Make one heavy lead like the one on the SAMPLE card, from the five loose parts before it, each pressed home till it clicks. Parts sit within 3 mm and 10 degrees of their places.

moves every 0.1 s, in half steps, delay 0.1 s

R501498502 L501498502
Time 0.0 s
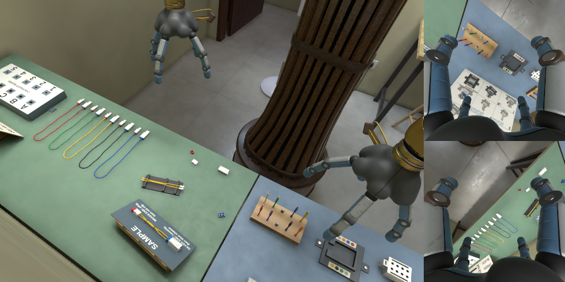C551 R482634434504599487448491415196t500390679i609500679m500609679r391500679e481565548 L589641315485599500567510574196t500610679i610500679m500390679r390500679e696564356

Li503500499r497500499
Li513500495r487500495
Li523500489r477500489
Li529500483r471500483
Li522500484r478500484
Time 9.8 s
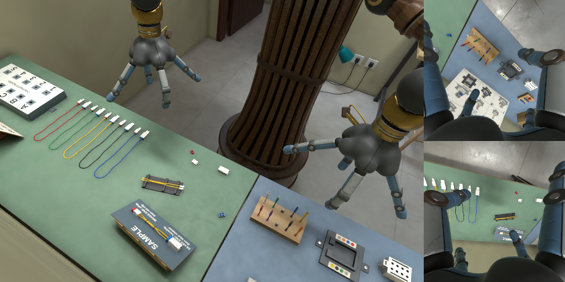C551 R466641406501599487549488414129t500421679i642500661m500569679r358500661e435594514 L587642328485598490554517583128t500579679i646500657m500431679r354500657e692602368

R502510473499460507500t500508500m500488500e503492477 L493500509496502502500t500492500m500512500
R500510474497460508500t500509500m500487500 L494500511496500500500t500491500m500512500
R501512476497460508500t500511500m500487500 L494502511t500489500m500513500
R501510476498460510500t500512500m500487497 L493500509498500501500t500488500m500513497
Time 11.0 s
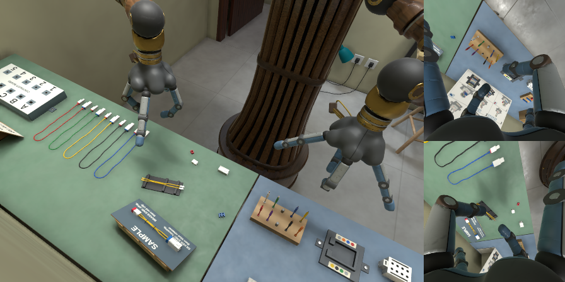C551 R466649388498599485599501490041t500465666i642500661m500525663r358500661e438592499 L583643332484597484554522581042t500536667i646500657m500474663r354500657e692603368

R501512476499460509500t500507498e509496475 L493500509t500492497
R501510476499460509500t500504499e509494475 L496500510498500501500t500495499
R502510473499460509500t500504499e510496472 L494500511496500502500t500496499
R500512474499462509500t500504500e510498472 L493502509t500496500
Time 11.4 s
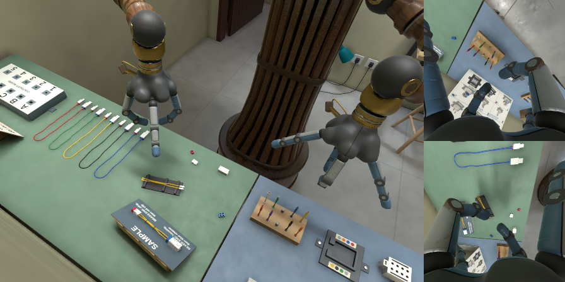C551 R466653381496599484597508525027t500475663i642500661m500521663r358500661e440591492 L581644334483597481555525580029t500525663i646500657m500477662r354500657e691604368

R500510474499462509500t500501500m500498499 L493500509496500500500t500502499i499500501m500504499r501500501
R501510476499460509500t500502498i503500498m500495497r497500498 L493498509t500499500i500500499m500501500r500500499
R501510476499460509500t500501500i504500496m500499500r496500496 L493500509497500499500i500500499r500500499
R501510476501460508500t500502499i502500498m500497498r498500498 L493500509498500501500i501500499r499500499
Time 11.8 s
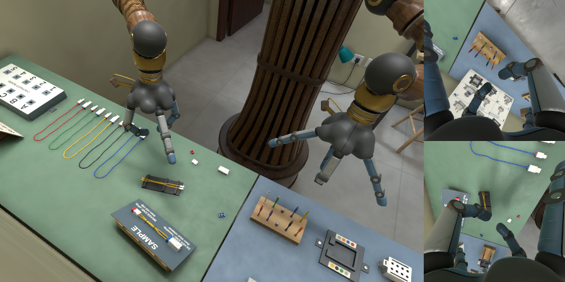C551 R466655374495598483584514553021t500477662i643500660m500518662r357500660e442590487 L579644335484596479555527579026t500524663i645500658m500478662r355500658e690604368

R500510474502460510500t500504498i496500503m500496497r504500503 L494500511496500502500m500499501e495498498
R500510474500460511500t500499500i502500499m500501500r499500499 L495500509
R502510475499460509500t500500501m500504502e512494473 L493500509496500500500
R501512476501460508500t500500502r496500497 L493500509
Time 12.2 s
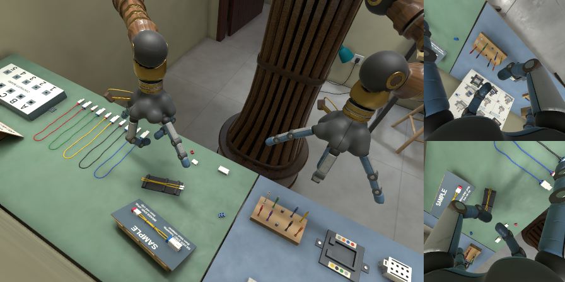C551 R466658368493598483562518576021t500478662i645500659m500518661r356500659e444589482 L578645337483596476554529579026t500523663i646500657m500478663r354500657e689604367

R500512474500460511500 L494500511496500502500
R500516474500460511500m500501501 L493500509496500502500
R501524476501462508500 L493500509
R501534476501464508500 L491500510497502499500
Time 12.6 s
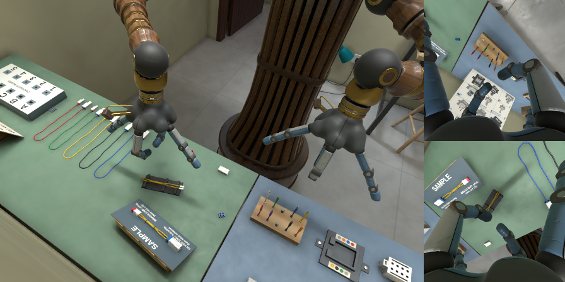C551 R466661363492598482538520590022t500479663i646500658m500521663r354500657e447589478 L577645338483595474554531578026t500523663i646500657m500478663r354500657e689604367

R499548483501472506500 L492500512496502500500
R501556491500482504500e512526486 L494500511496500502500
R499558498e508528494 L495500509
R501550502e508530494 L495500509498500501500
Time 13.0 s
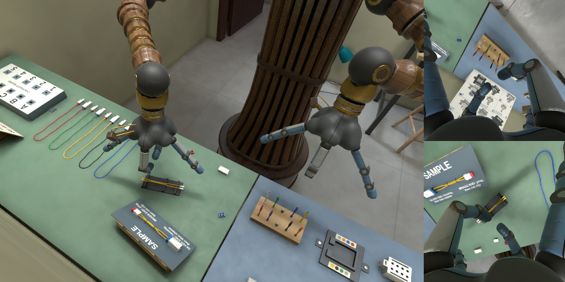C551 R466674359491598482520520596022t500480663i646500658m500521663r354500657e450595474 L575646340483594472554533577026t500523663i646500657m500478663r354500657e688605367

R502540504e507524495 L495500509497500499500
R499528503498500501500 L496498506497500499500
R501512502
hold
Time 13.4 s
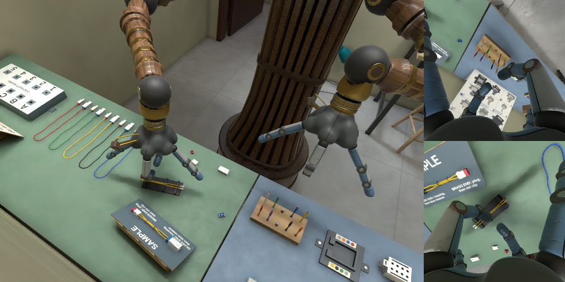C551 R465681359491598481520520596022t500480663i646500658m500521663r354500657e450598474 L574646341483594471555534577026t500523663i646500657m500478663r354500657e687605367

hold
R499498503
hold
hold
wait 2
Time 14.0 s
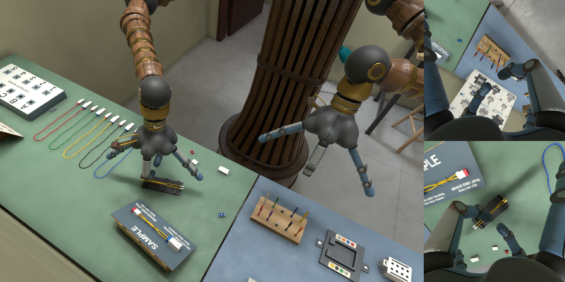C551 R466681359491598481520520596022t500480663i646500658m500521663r354500657e450598474 L574646341483594471555534577026t500523663i646500657m500478663r354500657e687605367

hold
R500496504 L500498504
L499496507
L500496504
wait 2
R500504500504500498500
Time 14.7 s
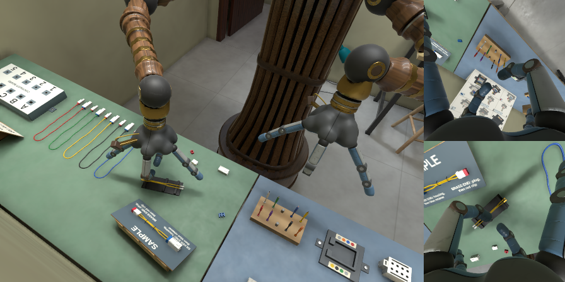C551 R465681359491598481520520596022t500480663i646500658m500521663r354500657e450598474 L574645341483594471555534577026t500523663i646500657m500478663r354500657e687604367

R499510498507500497500
R498518494512500493500
R494524492516502491500
R494528492518502492500
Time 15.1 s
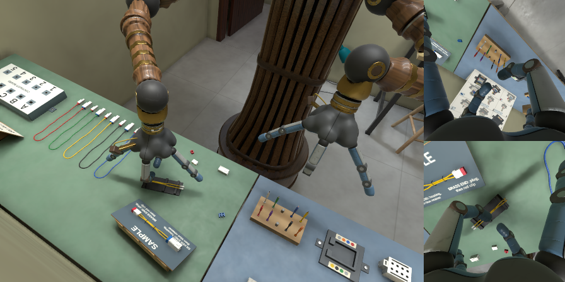C551 R465683359494599487520514597022t500480663i646500658m500521663r354500657e452599471 L574645341483594471555534577026t500523663i646500657m500478663r354500657e687604367

R495530493517500493500
R497534497511500495500
R497536499506500498500 L500498504
R498532501
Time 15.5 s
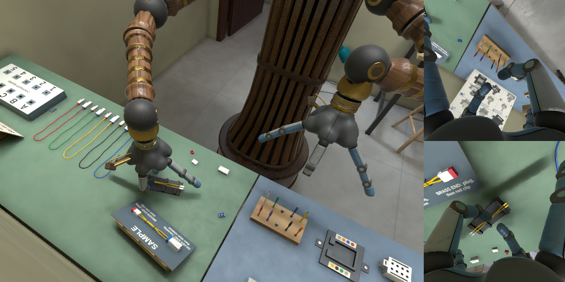C551 R464690357500600499521501598022t500480663i646500658m500521663r354500657e460603462 L574646341483594471555534577026t500523663i646500657m500478663r354500657e687604367

R499524503501500502500
hold
R501502502
hold
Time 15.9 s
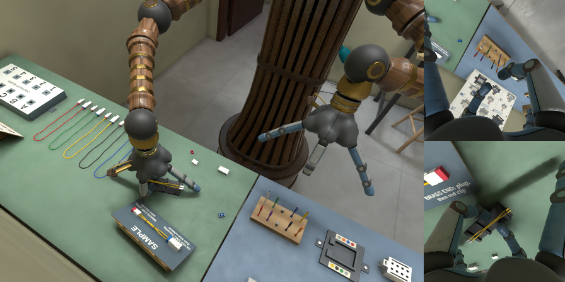C551 R464696357500600500521500598022t500480663i646500658m500521663r354500657e462606460 L574645341483594471555534577026t500523663i646500657m500478663r354500657e687604367

hold
Rt500503500m500497500
Rt500505500m500495500
Rt500505500m500495500
Rt500505500m500495500
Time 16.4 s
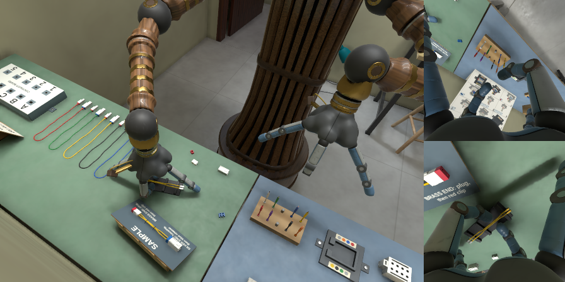C551 R464696357500600500521500598017t500482663i646500658m500519663r354500657e462606460 L574645341483594471555534577026t500523663i646500657m500478663r354500657e687604367

Rt500505500m500495500
Rt500505500m500495500
Rt500505500m500494500
Rt500505500m500494500
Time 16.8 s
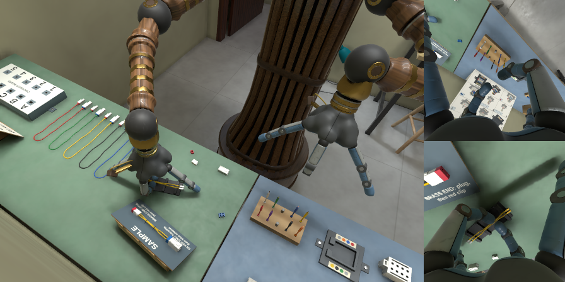C551 R464696357499600500521500598005t500489663i646500658m500513663r354500657e462606460 L574645341483594471555534577026t500523663i646500657m500478663r354500657e687604367

Rt500500499m500499499
Rt500502498i498500501m500496496r501500501
Rt500503497i494500505m500495495r504500503
Ri492500506m500495496r506500505
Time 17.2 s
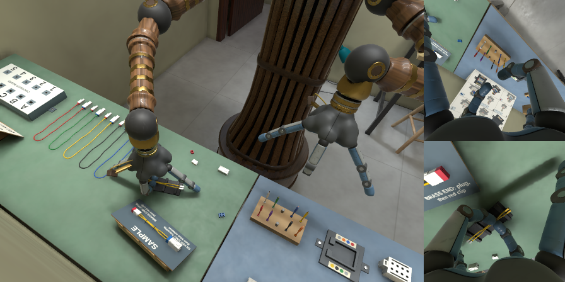C551 R464696357500600500521500598000t500491663i644500659m500510663r354500658e462606460 L574645341483594471555534577026t500523663i646500657m500478663r354500657e687604367

Rr505500504
R502496504i494500505r507500505
R502488504i497500503m500496498e505492491 L495500504
R499476503i499500501r503500502e502484495 L492500506
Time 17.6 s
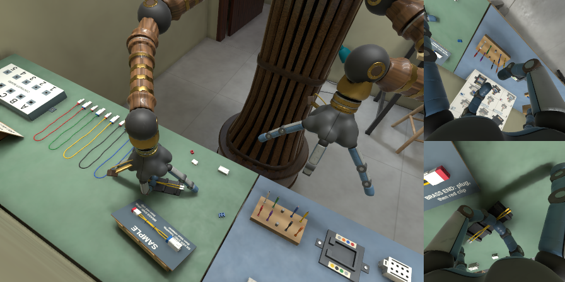C551 R464696357500600500521500598000t500492662i637500665m500509662r362500664e462606460 L574646341483594471555534577026t500523663i646500657m500478663r354500657e687604367

R499460503 L489500509
R499448503i501500499r499500500 L486502513
R499434503 L480502515503500501500
R499424503501502497500 L476504515
